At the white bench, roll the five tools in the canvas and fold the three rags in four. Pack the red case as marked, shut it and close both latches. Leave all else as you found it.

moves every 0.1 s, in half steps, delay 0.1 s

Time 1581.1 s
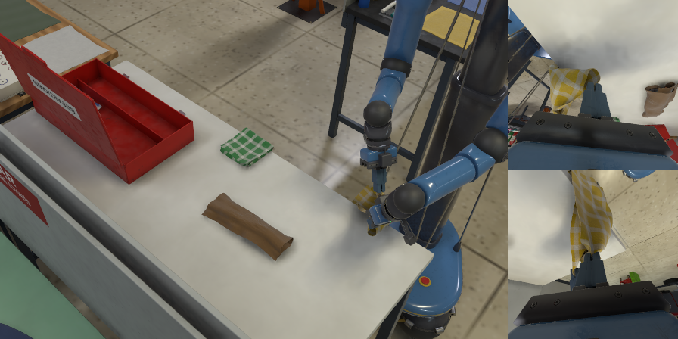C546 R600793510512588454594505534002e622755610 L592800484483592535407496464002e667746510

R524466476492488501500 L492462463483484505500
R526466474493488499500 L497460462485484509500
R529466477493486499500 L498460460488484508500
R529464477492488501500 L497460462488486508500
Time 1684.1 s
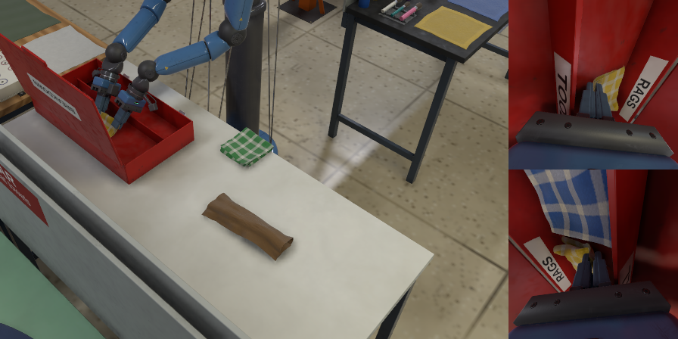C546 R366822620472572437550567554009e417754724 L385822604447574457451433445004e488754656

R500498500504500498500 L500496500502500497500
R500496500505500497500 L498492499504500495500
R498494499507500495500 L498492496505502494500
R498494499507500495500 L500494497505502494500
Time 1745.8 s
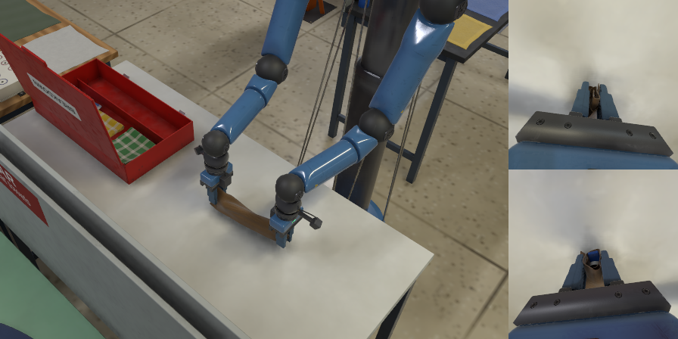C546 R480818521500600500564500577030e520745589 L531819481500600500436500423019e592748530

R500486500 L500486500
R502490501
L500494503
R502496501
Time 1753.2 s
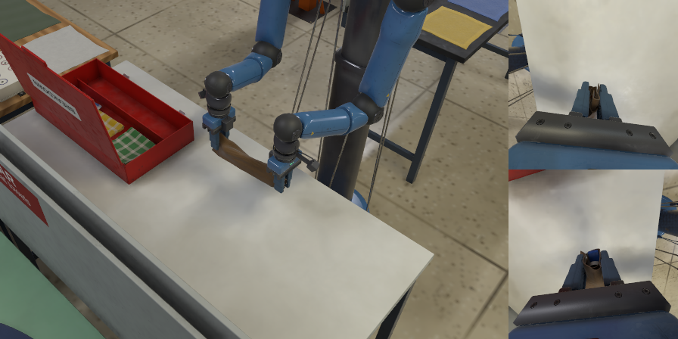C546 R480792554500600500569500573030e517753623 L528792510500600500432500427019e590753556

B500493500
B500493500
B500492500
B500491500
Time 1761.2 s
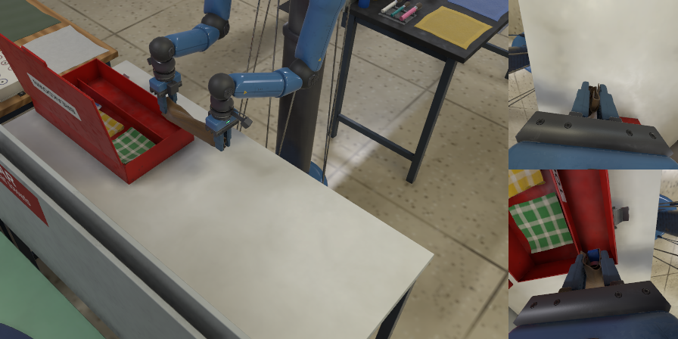C546 R436792596500600500569500572030e472753664 L483792551500600500431500427019e546753597

B500496500
B500496501
B500495500
B500494500
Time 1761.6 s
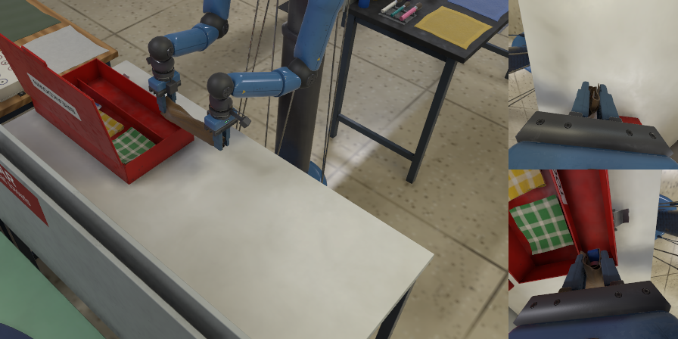C546 R435792597500600500569500572030e471753665 L482792552500600500431500427019e545753598

L502496501 B500493500
B500492500
B500491500
B500490500
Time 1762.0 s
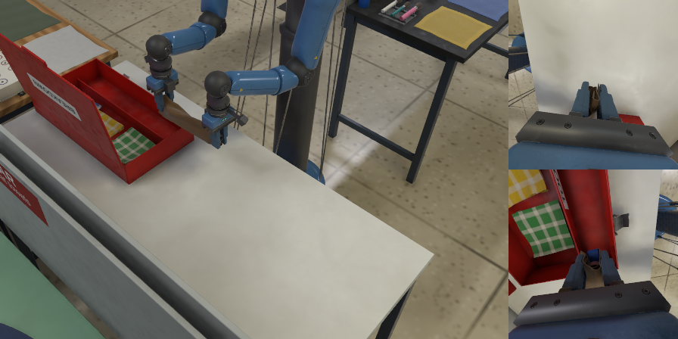C546 R433792599500600500569500572030e469753667 L480792554500600500431500427019e542753600

B499490500
B499490500
B500490500
B500490499
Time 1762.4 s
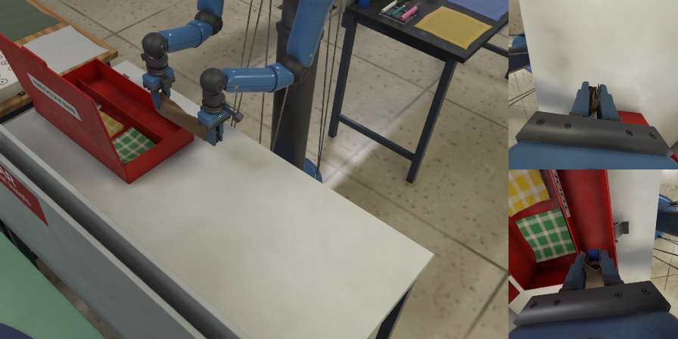C546 R429792602500600500569500572030e466753670 L477792558500600500431500427019e539753603

B500490499
B500490500
B500490500
B500491500
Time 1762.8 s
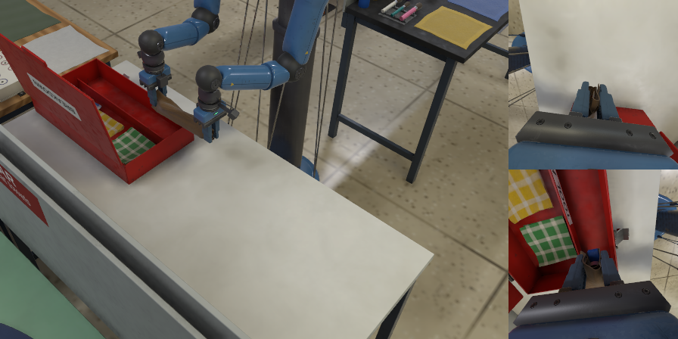C546 R426792605500600500569500572030e463753673 L473792561500600500431500427019e536753606

B500492500
B500492500
B500492500
B500494500
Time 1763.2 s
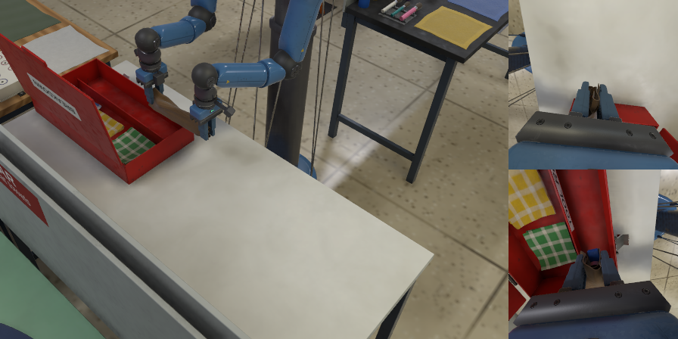C546 R423792608500600500569500572030e460753676 L470792564500600500431500427019e533753609

B500495500
B500496500
B500496500
hold
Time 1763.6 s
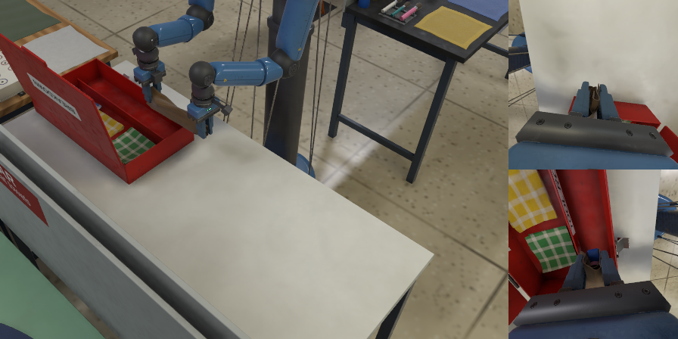C546 R421792609500600500569500572030e458753678 L469792565500600500431500427019e531753611

hold
B500499500
hold
B500498500
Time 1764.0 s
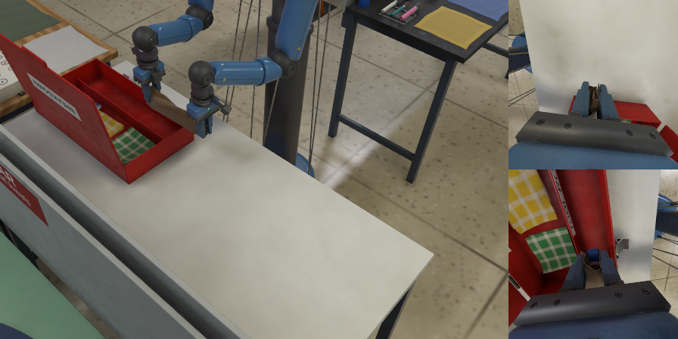C546 R421792610500600500569500572030e457753678 L468792566500600500431500427019e531753611

B500496500
B500495500
B500494500
B500493500
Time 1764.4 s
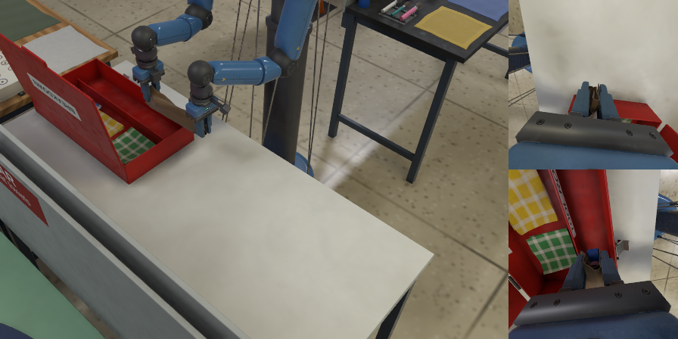C546 R420792611500600500569500572030e456753679 L467792566500600500431500427019e530753612

B500492500
B500492500
B500492500
B500491500
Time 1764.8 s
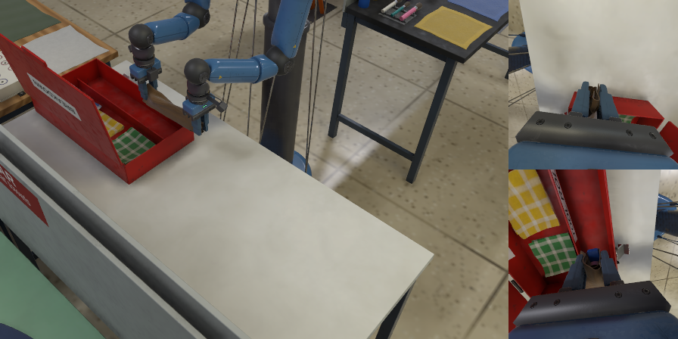C546 R417792613500600500569500572030e454753681 L465792569500600500431500427019e527753614

B500490500
B499490500
B499490500
B500489499
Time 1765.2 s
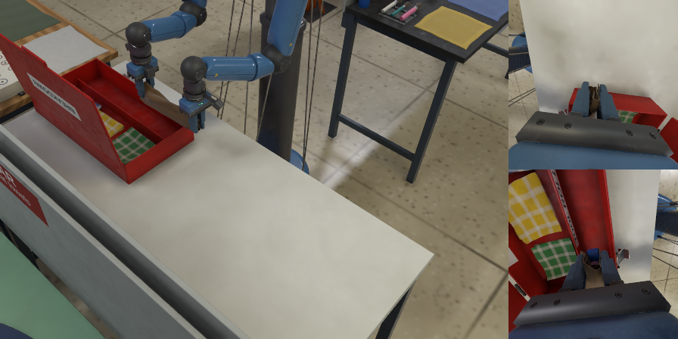C546 R414792616500600500569500572030e451753684 L462792572500600500431500427019e524753617

B500489500
B500490500
B500491500
B500491500
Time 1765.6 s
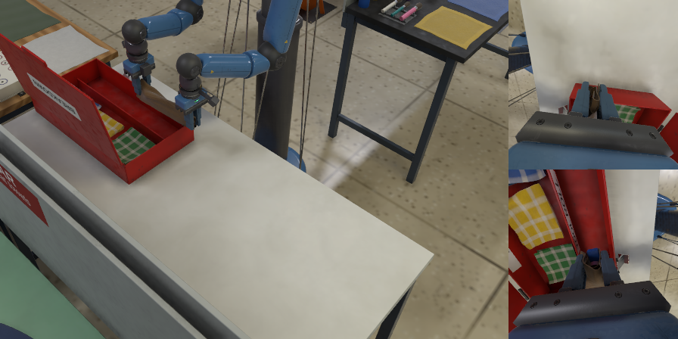C546 R411792620500600500569500572030e448753688 L458792575500600500431500427019e521753621

B500492500
B500492500
B500493500
B500494500
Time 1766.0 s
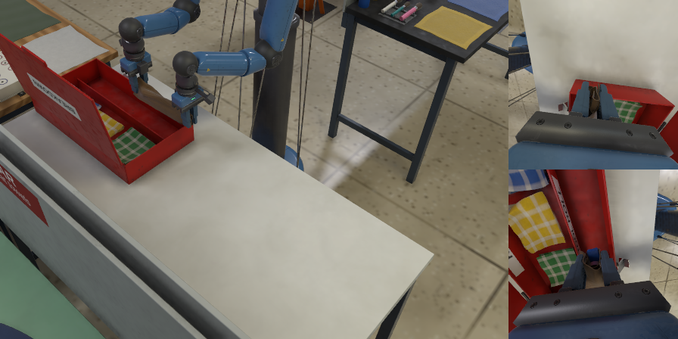C546 R408792622500600500569500572030e445753690 L455792578500600500431500428019e518753623

B500495500
B500496500
B500497500
hold
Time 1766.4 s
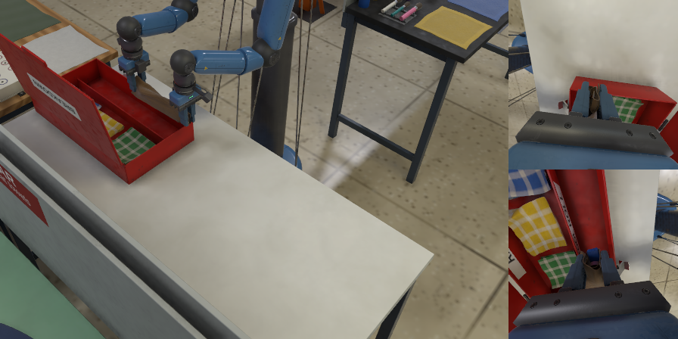C546 R406792624500600500569500572030e443753692 L453792579500600500431500428019e516753625

hold
B500499500
B500498500
B500497500
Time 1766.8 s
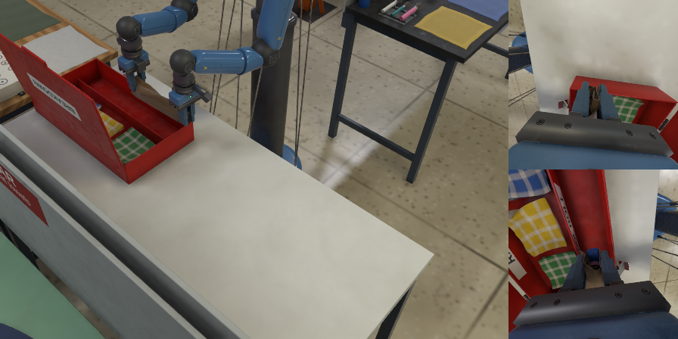C546 R406792624500600500569500572030e443753692 L453792580500600500431500428019e516753625

B500496500
B500495500
B500494499
B500493499
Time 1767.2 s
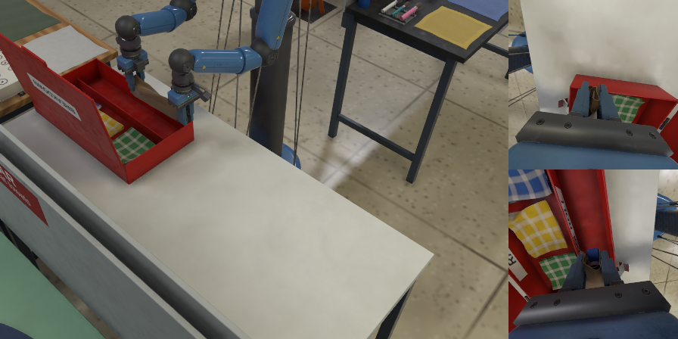C546 R405792625500600500569500572030e441753693 L452792581500600500431500428019e514753626

B500492500
B500491501
B500491500
B500491500
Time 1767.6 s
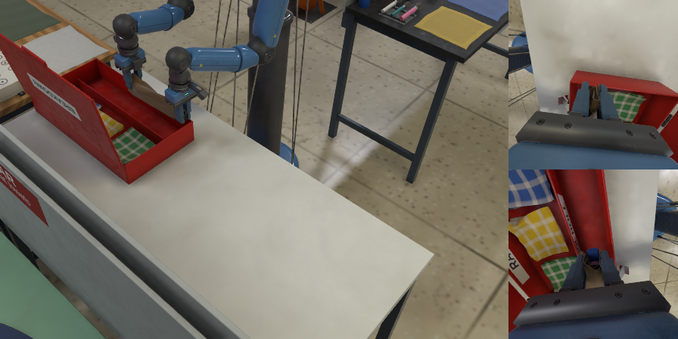C546 R402792627500600500569500572030e439753696 L449792583500600500431500428019e512753629

B500490500
B499490500
B499490500
B500490500
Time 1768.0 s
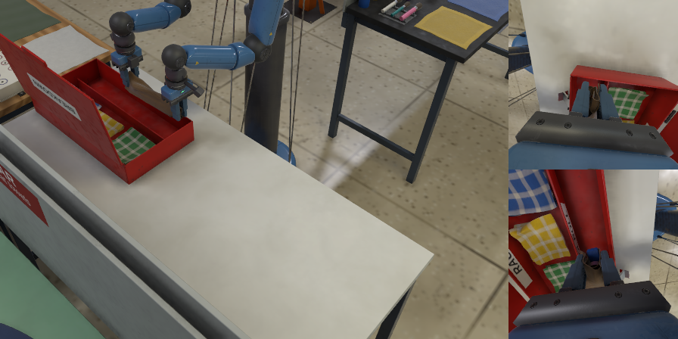C546 R399792630500600500569500572030e436753699 L446792586500600500431500428019e509753632

B500489500
B500490499
B500491499
B500491500
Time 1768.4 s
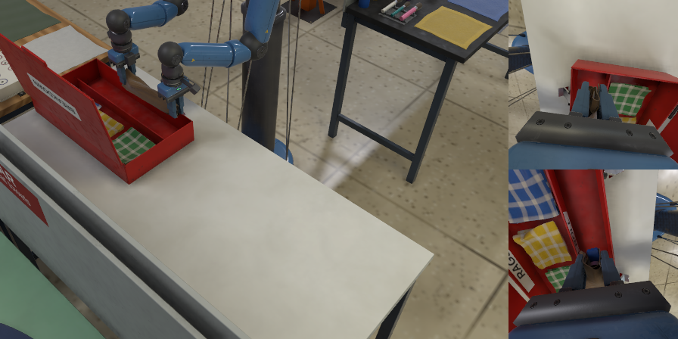C546 R395792634500600500569500572030e432753702 L443792590500600500431500428019e505753635

B500492500
B500493500
B500494500
B500494500
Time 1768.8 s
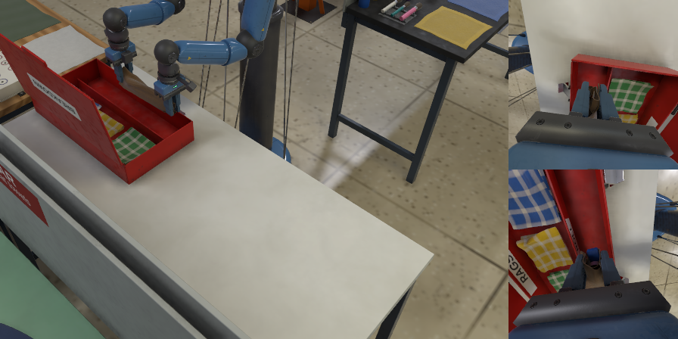C546 R393792636500600500569500572030e430753705 L440792592500600500431500428019e503753637

B500495500
B500496500
hold
B500499500
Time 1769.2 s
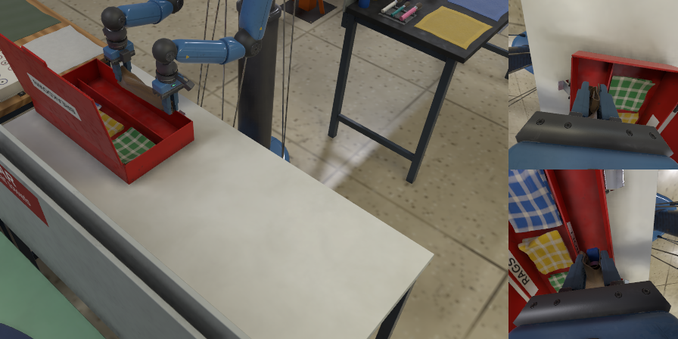C546 R391792638500600500569500572030e428753706 L438792594500600500431500428019e501753639

hold
B500499500
B500498500
B500496500
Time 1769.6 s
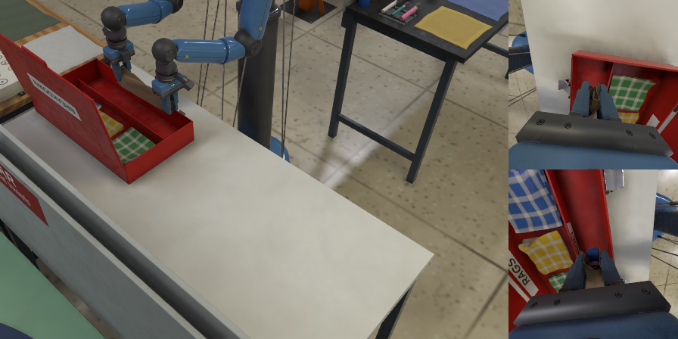C546 R391792638500600500569500572030e428753706 L438792594500600500431500428019e501753639

B500495500
B500494500
B500493500
B500493500
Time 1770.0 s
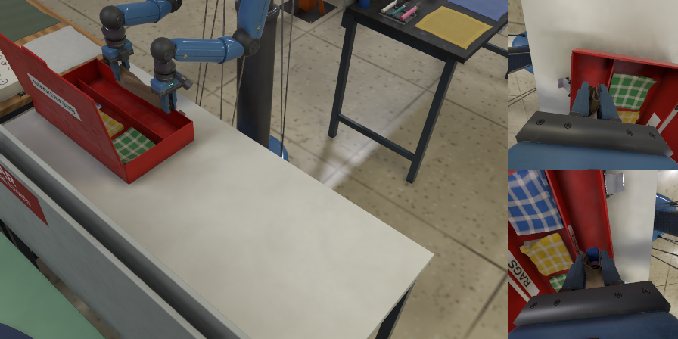C546 R389792639500600500569500572030e426753708 L437792595500600500431500428019e499753641

B500492500
B500491500
B500491500
B500491500
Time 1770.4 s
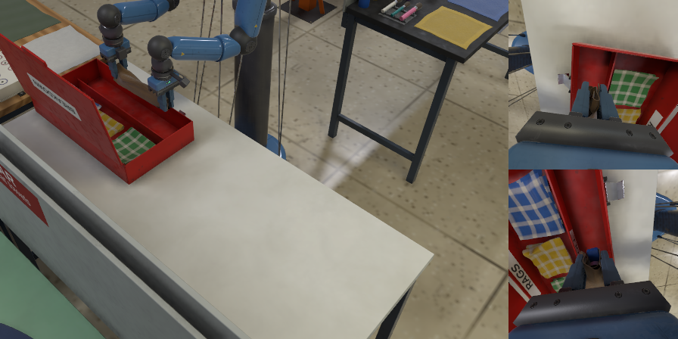C546 R387792642500600500569500572030e424753710 L434792597500600500431500428019e497753643

B500490500
B500489500
B499489500
B499490499
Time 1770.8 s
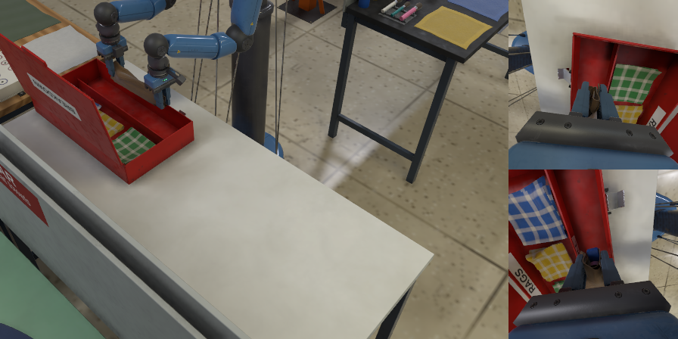C546 R383792645500600500569500572030e420753713 L431792601500600500431500428019e493753646

B500491499
B500491500
B500491501
B500491500
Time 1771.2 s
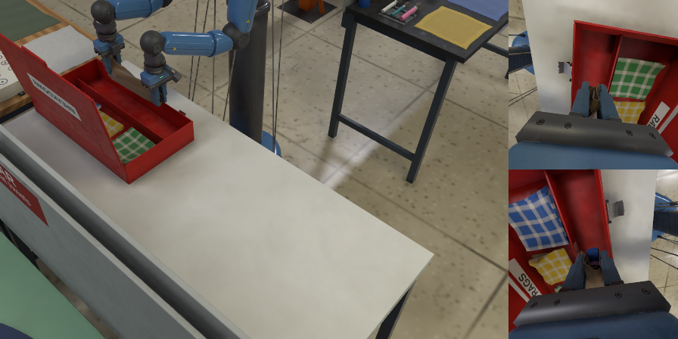C546 R380792648500600500570500572030e417753716 L427792604500600500431500428019e490753649

B500492500
B500493500
B500494500
B500495500
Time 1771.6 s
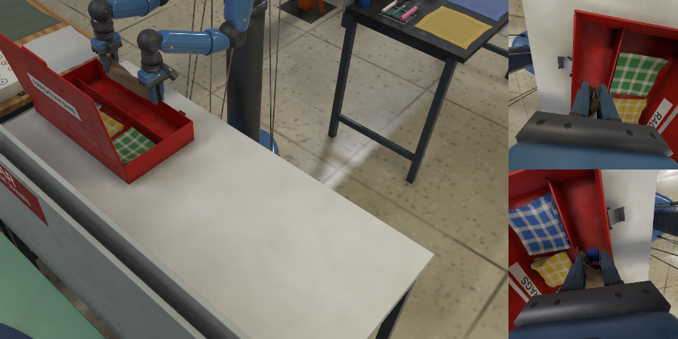C546 R378792651500600500570500572030e415753719 L425792606500600500431500428019e488753652

B500496500
B500497500
hold
B500498500
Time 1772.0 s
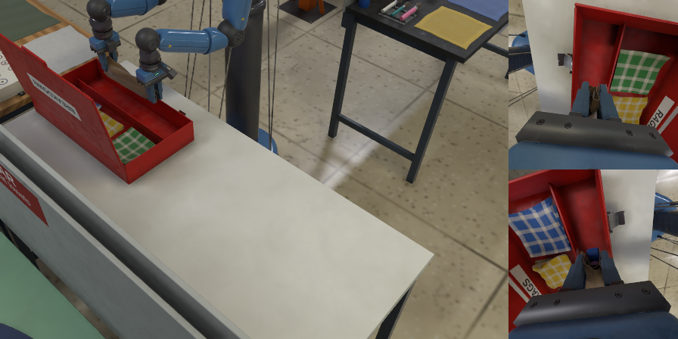C546 R376792652500600500570500572030e413753720 L424792608500600500431500428019e486753653

B500494499
B500489500
B500488500
hold
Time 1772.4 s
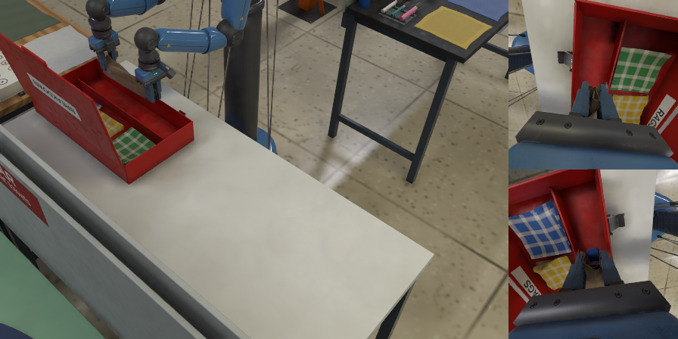C546 R375792653499600500570500572030e411753722 L422792609500600500431500428019e484753655

hold
hold
R508494493500500500500
hold
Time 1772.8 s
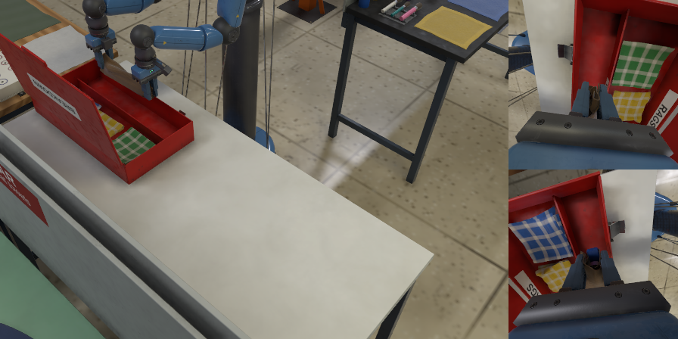C546 R372792656500600500570500572030e410753723 L420792611500600500431500428019e483753656

hold
hold
hold
hold
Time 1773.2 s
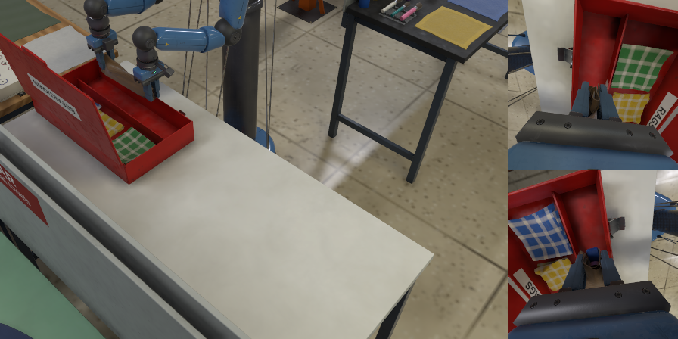C546 R373792654500600500570500572030e410753723 L421792610500600500431500428019e483753656

hold
hold
hold
hold
